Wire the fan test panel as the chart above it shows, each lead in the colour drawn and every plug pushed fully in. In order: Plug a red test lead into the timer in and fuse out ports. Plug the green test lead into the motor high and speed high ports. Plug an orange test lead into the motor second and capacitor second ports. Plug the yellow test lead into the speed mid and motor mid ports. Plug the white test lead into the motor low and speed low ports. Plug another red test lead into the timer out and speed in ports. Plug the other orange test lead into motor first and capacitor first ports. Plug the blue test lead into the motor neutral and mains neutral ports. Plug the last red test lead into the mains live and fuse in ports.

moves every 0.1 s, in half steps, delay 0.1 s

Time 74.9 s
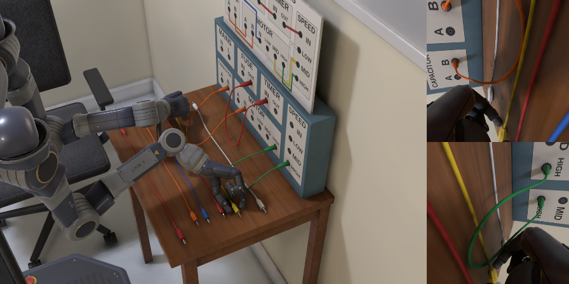C543 R508779484528564429593500536012t514528625i515565625m506544574r490540566l479539559e409762465 L463779583474564573406500466011t515472624i515435625m506456574r490460566l479461559e376764542

Rt501500500
hold
Rt502500500
hold
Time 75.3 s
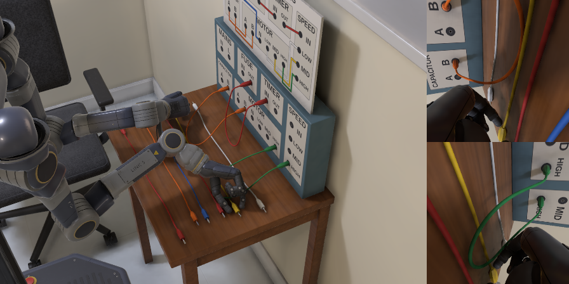C543 R507780484528564429593499536011t514528624i515565625m506544574r490540566l479539559e409762464 L463779583474564573406500466011t514472624i515434625m506456574r490460566l479461559e376764542

Rt502504500i501496500 Lt501498501i500504500
Rt501505500i501495500 Lt501496500i501505500
R501500498t501506500i501494500 L497500501t501495500i501506500
Rt501506500i501493500 Lt501494500i501507500
Rt501505500i501492500 Lt501495500i501507500
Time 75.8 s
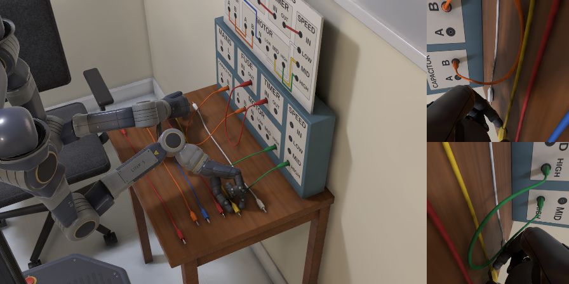C543 R508779484528564429593499536007t515532625i515563626m506544574r490540566l479539559e409762465 L463779583474564573406500466007t515469624i515437626m506456574r490460566l479461559e376764542

R496502498t500505500i501492499 Lt500495500i501508499
Rt500504499 Lt500495500i501509499
Rt501510497i502486496m500500499r500500499l500500499 L498502499t500495498i501509497
Rt501515495i503481494m501500497r500500497l501500497 Lt501490496i502513495m500500497r500500497l500500498
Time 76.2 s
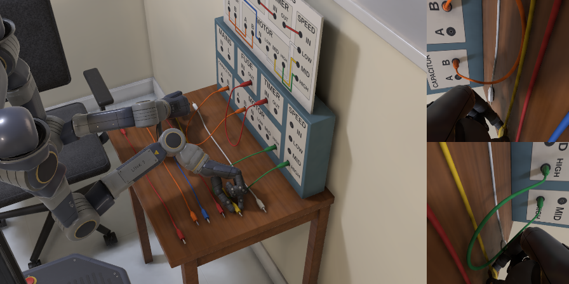C543 R508779485528564429593499536002t515536625i515560627m506544574r490540566l479539559e409762465 L463779583474564573406500466001t515465625i515441627m506456574r490460566l479461559e376764542

Rt502517494i504479492 Lt502485494i503518493l501500497
Rm500500497r500500497l501501497 Lm500500497r500500497
Ri503480493m500500497r500500497l501500498 Lm500500497r500500497l501499497
R496502498m500500497r500500497l500500498 L496500498m500500497r500500497
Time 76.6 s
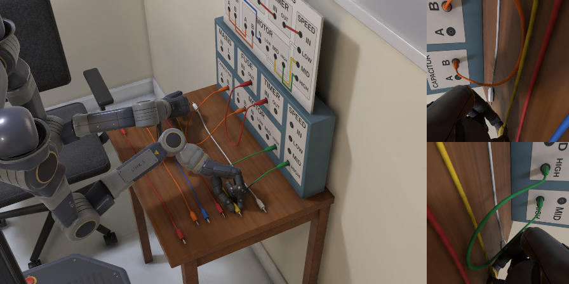C543 R508779484528564429593499536000t515537625i516559627m506544570r490540562l479540556e409762465 L463779583474564573406500466000t515464624i516442626m506456571r490460563l479461557e376764542

R496490498m500500497r500500497l500500498 L496488498m500500497r500500497l500500498
R498474499499496502500 L498474499498502499500m500500497r500500497l500500498
R497464503500488500500t501512496i502485495m500500497r500501497l500501498e494500504 L500464496500510500500t501490497i502512496m500500497l500500498
R493466506500482500500t501509498i502489497m500500497l500501498 L498466490500518500500t501494498i501508497m500500497r500499498l500499498
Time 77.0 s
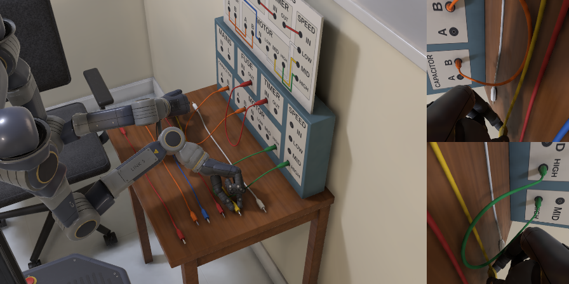C543 R508776485529564429592500539000t515536625i515558627m506544567r490540559l479540554e409762465 L463776583476564573405500468000t515464624i516442626m506456567r490460559l479460554e376764542

R491468507500478500500 L498468488500524500500t501493498m500500497
R492468508500478500500r499502500 L498468488500524500500m500500499r500498499
R492474508500480500500 L498474488500520500500i501508498
R493480506501484498500 L501480492500516500500
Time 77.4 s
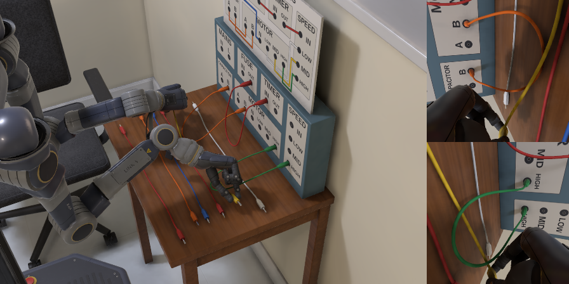C543 R507769487540564435585500553001t515535625i516558627m506544564r490542557l479541552e407763462 L463769581488564576401500485001t515465624i516442626m507456565r490459558l479459552e372765542

R497488503501490498500 L500488496500508500500
hold
hold
hold
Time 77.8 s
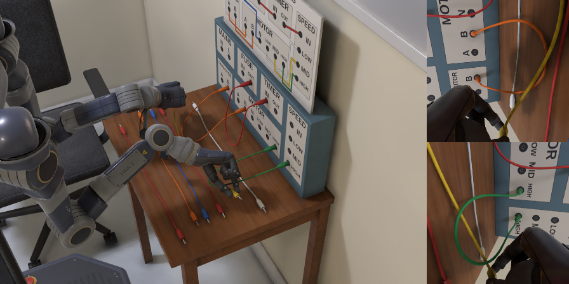C543 R506767487545564438581500558001t515535625i516558627m506544564r490542558l479541552e407764461 L464767580492564576401500490001t515465624i516442626m507456565r490458557l479459552e372765542

hold
R489496500502492501500t501511497i502487496m500500501l500500501 L492498492499508497500t502491498i502510497
R478494501504482500500t501512496i502486495m500501500r500500499l500501500 L487496484496518494500t502490497i502511496m500499499
R468492504505472498500m500501499 L484492478494524493500r499499499l500499499
R463492504507466499500t501513496r500501498l500501499 L481492472495528491500
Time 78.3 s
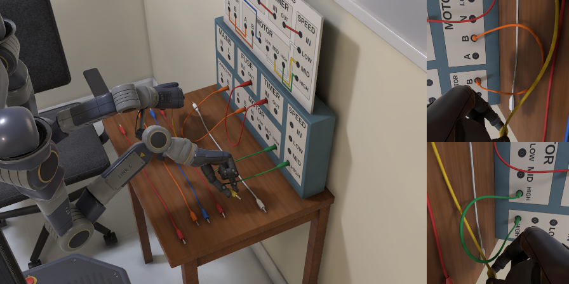C543 R504766488550565444576498565001t515535625i516557627m506545565r490542557l478541552e404765454 L462767578501566575400502499001t515465624i516442626m507455564r490458557l479459552e365766541

R463492504507464499500 L480492470493530491500t501489497m500500499
R466492503507464499500t502515495i503485495m500500499 L483490469493532491500
R479486504507464499500t501513496i502487496 L489488454494532489500
R497478503506464501500 L497486436494532489500
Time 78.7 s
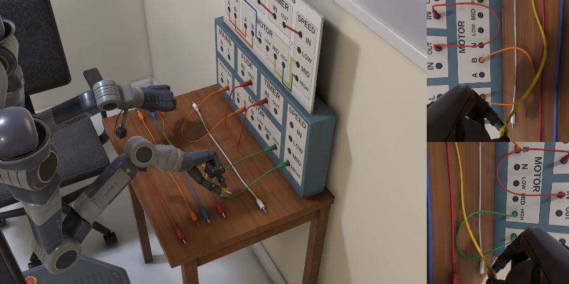C543 R497765490564567463555494583001t515535625i516557627m506545563r490543556l478542551e399766441 L460765570523568569403510522001t515465624i516442626m507455563r490457557l478458551e353766538

R516470503506466501500t501515495i502484494 L507484418493532491500
R529464504509466500500t501517495i503482494 L514484406493530491500
R533464504509466500500t502519494i504480493 L517484401495530491500
R534462502507466499500t502521493i504479492 L519482401495530491500
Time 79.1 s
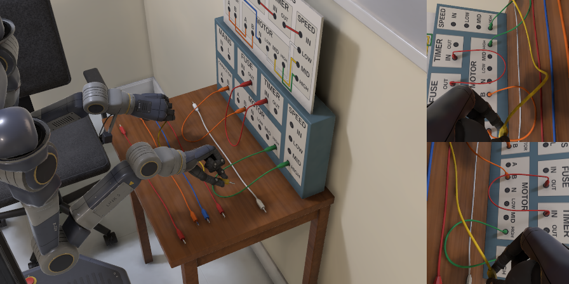C543 R501758491571568485531489594001t515536625i516558627m506545563r490543556l478542551e402766448 L463762551543569558412519543001t515465624i516442626m507455563r490457557l478458551e350765538

R533462504507466499500t502522492i503476490 L522484403493530491500
R533460504507464499500t504522491i499475489 L527486403493530491500
R535460504507464499500t508521492i498476489 L532488405493530491500
R536462502508464497500t511521492i501476489e579470554 L541490411493530491500
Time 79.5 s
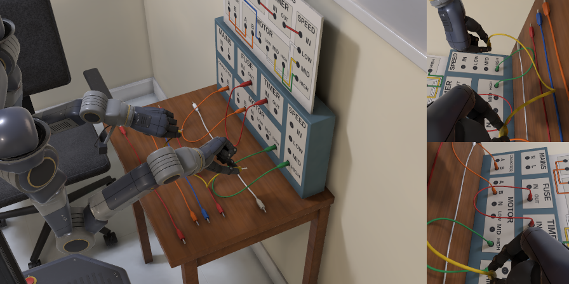C543 R508751493573568505509484598000t509538624i519557627m506545563r490543556l478542551e411764458 L468759532558568546423525559001t515465624i516442626m507455563r490457557l478458551e353766540

R536468502508466497500 L559496430493532491500t502487496i502512496r500499499
R533474504507466499500t511523491i504477490 L576500455493530491500t502485495i502514495
R528488506504468500500 L587502496492528492500t503483494i503516494
R524502506505472498500 L593500532494526493500t503482493i503518493
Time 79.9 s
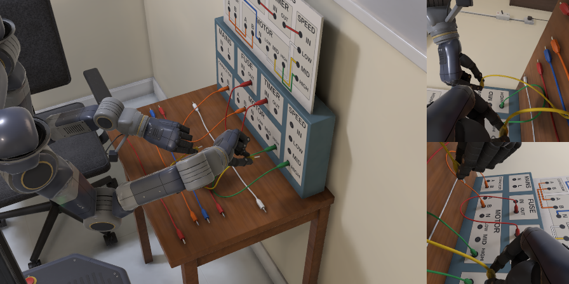C543 R517743495569566530479478595000t516536625i516557627m506545563r490543556l478542551e432755467 L484758515572565525443534575001t515465624i516442626m507455563r490457556l478458551e369765541

R521510507507474499500t502520492i504480492 L595498548495524491500t503480492i503520492
R521512507504476500500t498514495i503486495m500500499 L592500549495522491500t503480492i503521491
R523514512503480499500t496512496i500487495 L581502544494516493500
R528516516503486499500t498512497i497486495 L568506534496512494500
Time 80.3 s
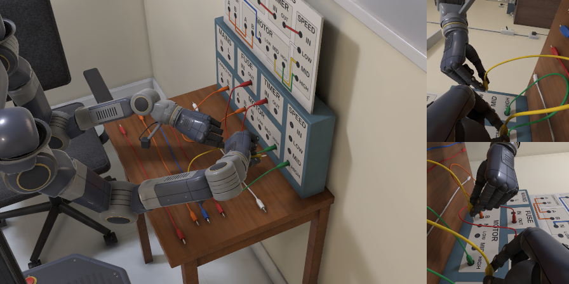C543 R522746497562564546461475589001t518536625i519558627m506545563r490543556l478542551e440751467 L505758524578562510458539582000t516464624i517442626m507455563r490457556l478458551e386761548

R532520522t501512496i500486495 L557514525
R535522526500498500500i502487496 L549518517t501484494i501520492
R533522525t501514496i502486496 L543518512t501482493i501521491
R528518521t501516495i503484494 L535514509t502481493i502522491
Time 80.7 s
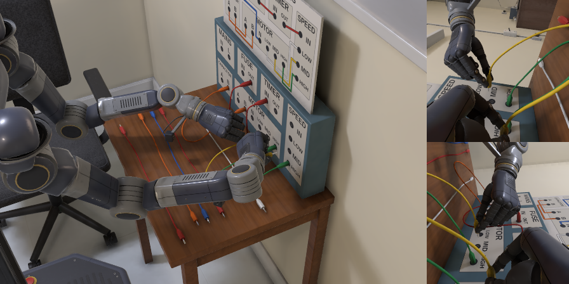C543 R529750502559564549457474586001t517535625i516557627m506545562r490543556l478542551e444749467 L517761528579560506463541583000t515464624i518442626m507455563r490457556l478458551e394757551

R516510513t501517494i503482493 L519508506t502486496i503516494m500500499
Rt501516495i503484494 Lt502491498i502511497
Rt500513496i502488496 Li501511496
Li500512496
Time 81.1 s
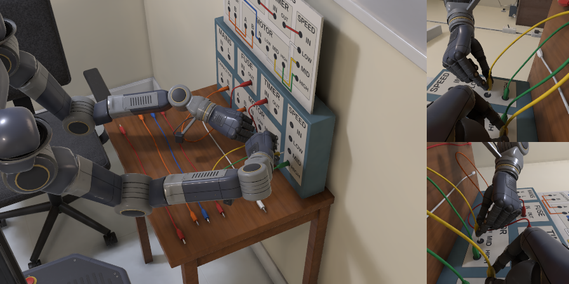C543 R533753505559564549456474586001t517536625i516557626m506545562r490543556l478542551e446747467 L522763529579560506462541583001t514465624i517442626m507455562r490457556l478458551e398755552

Ri502487496 L498498499
Rt500512496
hold
R497498501
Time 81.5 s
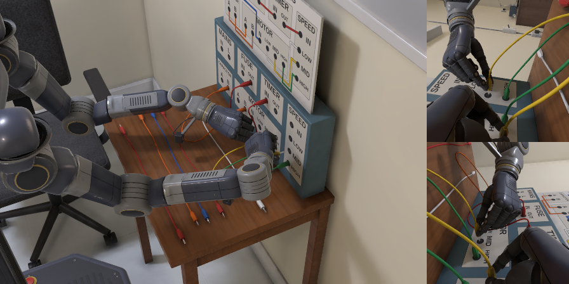C543 R533753505560564549457474586001t516535625i516558627m506545562r490543556l478542551e446747467 L522763529580560506462541583002t515466625i516443626m507455562r490457556l478458551e398755552

hold
hold
hold
R504498500502498494500 L502500505500498500500
R510496498504498491500 L505500509500494500500
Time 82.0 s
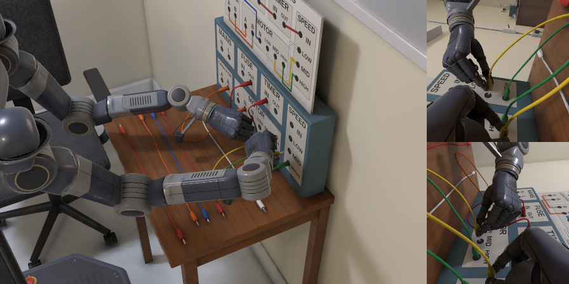C543 R534753505560562550456474586001t516535625i516558627m506545562r490543556l478542551e446747467 L522763530579560507462541583002t515466625i516443626m507455562r490457556l478458551e398755552

R512496497 L506500511
R512498498 L506500511500498500500
R509498500 L504500511
R504498500 L501500507
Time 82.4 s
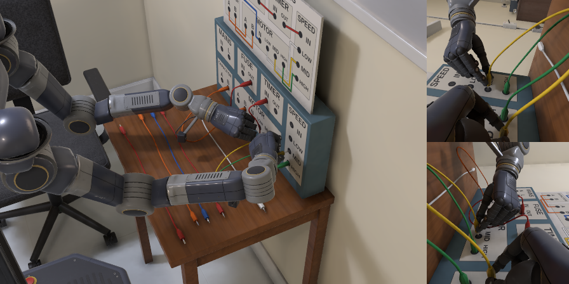C543 R537752505562560551455474585001t516535625i516558627m506545562r490543556l478542551e448745467 L524764532579560509460541582002t515466625i516443626m507455562r490457556l478458551e399754552

R502498501 L501500503
L502498501
R501498503t499512496
L502498501
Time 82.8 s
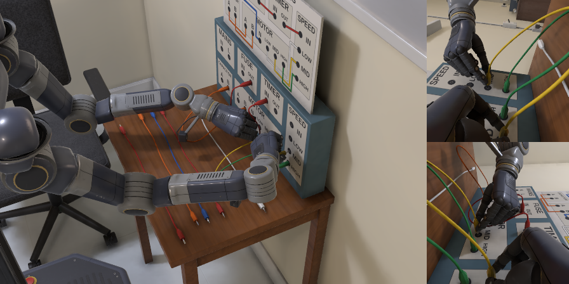C543 R537752505562560551455474585001t516535625i516558627m506545562r490543556l478542551e449745467 L525764532579560509460541582002t515466625i516443626m507455562r490457556l478458551e399754552

R501498503 L504498502
R503498503t499514496i502484495 L504496502t501488496i502513496
Rt499513496i502485495 L504496502t501486495i503515495
R503500503t499515495i503483494 L503498503t501484495i503516494
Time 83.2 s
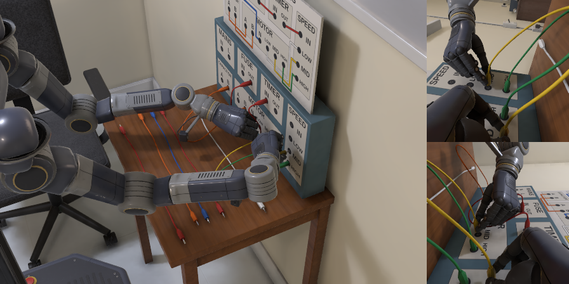C543 R538752505561560551455474585001t516535625i516557627m506545562r490543556l478542551e449745467 L525764532579560509460541582001t516466625i516443626m507455562r490457556l478458551e400753552

R505500504t499518494i503482493 L505498504t501482494i503519493
R505498504t500520493i504480492 L507500505t501480493i503520491
R507498505t500522492i504479491 L506500507t502478492i504522490
R507500505t500524491i503477490 L506500507
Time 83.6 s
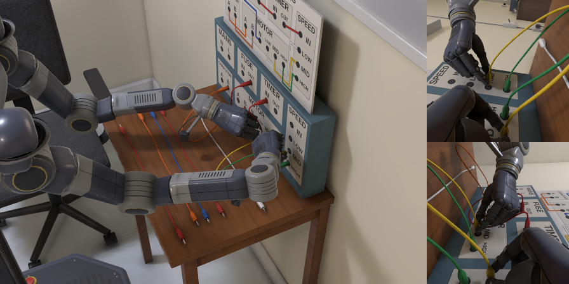C543 R538752505562560551455474586001t516535625i520556627m506545562r490543556l478542551e449744467 L526764532579560509460541582001t515465625i516444626m507455562r490457556l478458551e401753552

R504500506 L504500506t502478492
R505500504t502523491i504477490 L504500506
R509500504 L505500509
R511500505 L507500509
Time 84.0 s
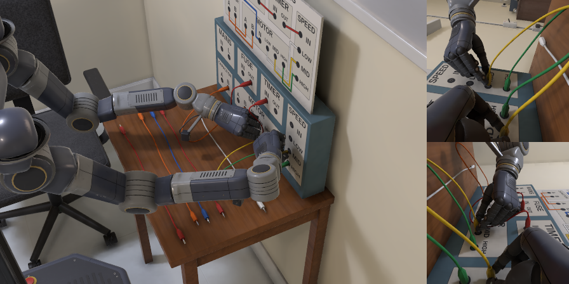C543 R539752506561560551455474585000t515536625i516557626m506545562r490543556l478542551e450743467 L527764533579560508460541582001t516465625i516444626m507455562r490457556l478458551e402752552

R510500507 L509500508
R509500508 L512500507
R511500509 L511500509
R512500507 L510500511
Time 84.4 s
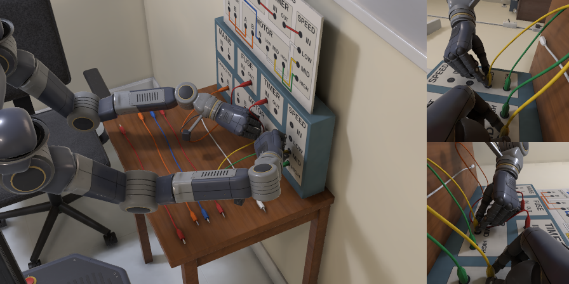C543 R540752506561561551455474585000t516536625i516557626m506545562r490543556l478542551e451743467 L527764533579561508460541582001t517466625i516445626m507455562r490457556l478458551e402752552

R515502506 L512500514
R515502506t499522492 L513502516
R512502507 L513500516
R510500507 L510500511
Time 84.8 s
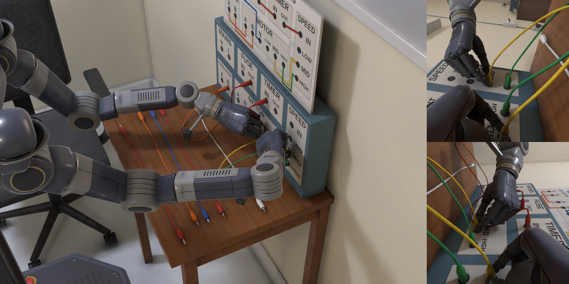C543 R541752506561561551455474585000t516536625i516557627m506545562r490543556l478542551e452742467 L528764534579561508461541582001t517466625i516444626m507455562r490457556l478458551e403751553

L509500510
hold
hold
R507502505t499511497i502487496 L505500509t500480493i503519493m500500501r500501501
R503502503t499500500i500499500e497498507 L501500507t499490496i501508496m500502503r500502504l501501503
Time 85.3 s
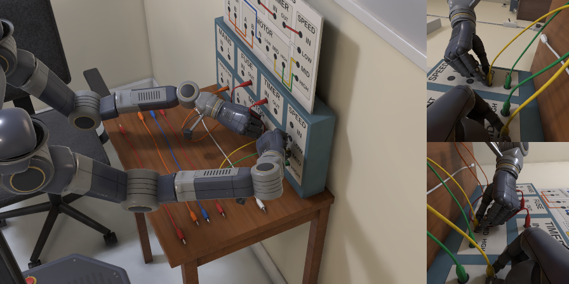C543 R541752506561561551455474585000t517536625i516557627m506545562r490543556l478542551e452742467 L528763534579561508461541582001t517466625i516444626m507455562r490457556l478458551e403751553

R492502499500504500500t500499500i500501500 L493502501501500498500t499501499i500496499m500503507r500502507l501503505
R480504496499506502500t500497500i500502500 L483504495t498505500i499493500m500501510r500502508l500502504
R469504491498508504500t501497499i500503499 L472504488502502496500i499493500
R465500489499506502500t500493499i499507498m500500502r500499502l500499501 L468500484502504496500i499495500r500501503l500500502
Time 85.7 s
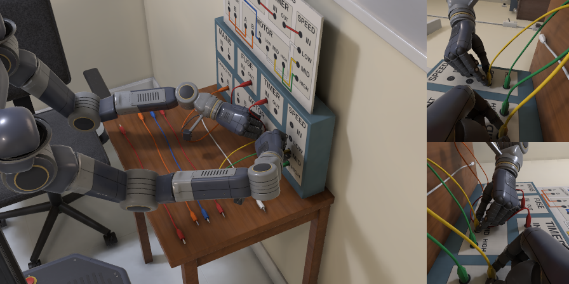C543 R539753506562562549458474587005t516533625i516560627m506545562r490543556l478542551e447745468 L526765533580560508461541582005t515468624i515438626m507458571r490460564l478461556e400754552

R477498492500504500500t500495500i499506499m500499507r500500504l501498505 L479498489i500499500m499499502
Rt499498500i499503500m500499505r500499504l500499503 Lr500500501
Rm500499507r500497504l501499505 Ll500500502
Ri500498500m500501504r500497504l501499504
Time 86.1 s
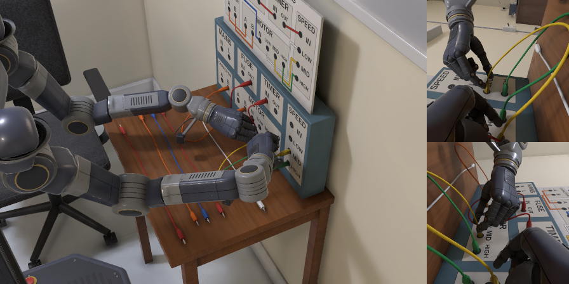C543 R535753504563562547460474588012t516528625i515566626m507544567r490543560l478540555e445747468 L523765531581559507463541583009t515470625i515435626m506456574r490460566l478461557e398755552

Rr500499504
Rm500500502r500501503l500500502 L496496500l501500501
Rr500500502l500500501
Rm500500502
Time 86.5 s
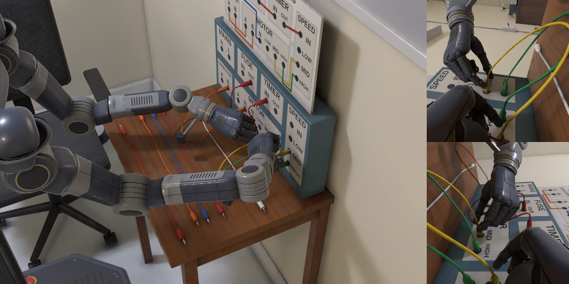C543 R535753504563562547460474588011t515529624i515564626m507545571r490540564l479539559e445747468 L523765531581559507463541583010t515471625i515436626m506456574r490460566l478461559e398755552

Rm500500502r500500501
R496494498t500499500i500501500 L497494501t501501500i500499500
R495488496 L494488504
R490476489 L481478503t500501500
R476464479 L465468500
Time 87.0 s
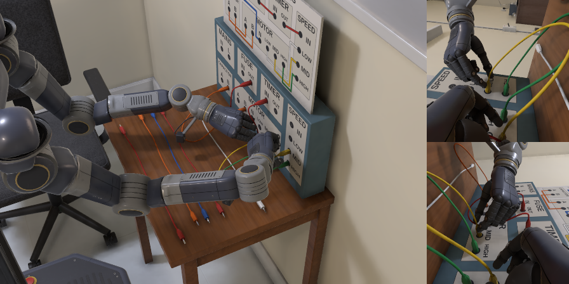C543 R535752504563562547460474588011t515528624i515565626m507544574r490540566l478539559e445747468 L522763532581559507463541583011t515471625i515435626m506456574r490460566l479461559e397755552

R459462474 L450464496
R445470470 L440470487
R437480469 L433482478
R433490469 L431490472
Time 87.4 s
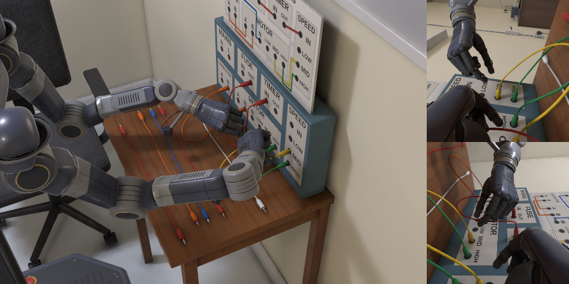C543 R526745497563562546461474588012t515528624i515565626m507544574r490540566l478539559e440751466 L511756530581559507463541583011t515472625i515435626m506456574r490460566l479461559e387760550

R439494474e467520496 L439494474
R452496479 L453496478
R469498487 L469496487
R485500495 L485498494
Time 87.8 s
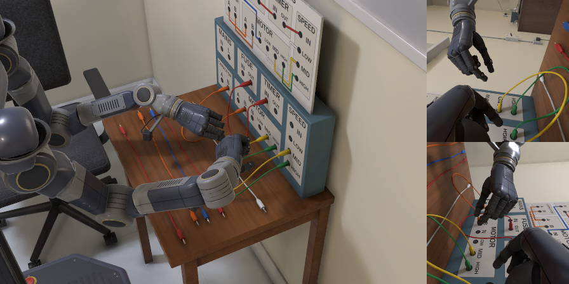C543 R515743492564562547461474588012t515528624i515565626m507544574r490540566l478539559e434755466 L500755525581559507463541583011t515472625i515435626m506456574r490460566l479461559e380763547

hold
hold
hold
R492496499499508502500 L487496494501490503500
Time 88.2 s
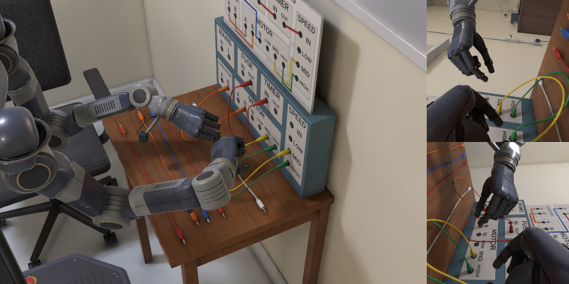C543 R513744492563562547460474588012t515528624i515565626m507544574r490540566l478539559e433755465 L498755524581559507463541583011t515472625i515435626m506456574r490460566l479461559e378763547

R486494496497518503500 L473494486502482505500
R478490495496528505500 L461492479501474507500
R476490496496534505500 L456490476500468509500
R476492496494536504500 L452488475502466512500
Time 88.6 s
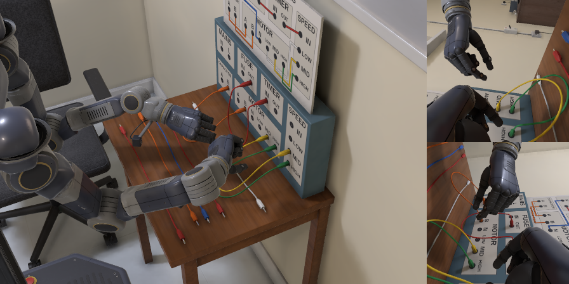C543 R511743491567564537473475593012t515528624i515565626m507544574r490540566l478539559e428758465 L494755522577562517451538578011t515472625i515435626m506456574r490460566l479461559e374764544

R478494495494536504500 L449490482502464512500
R483504493496534505500 L440490509502462510500
R491516492496534505500 L430490535502464510500
R496524489494534504500 L434496563502466512500
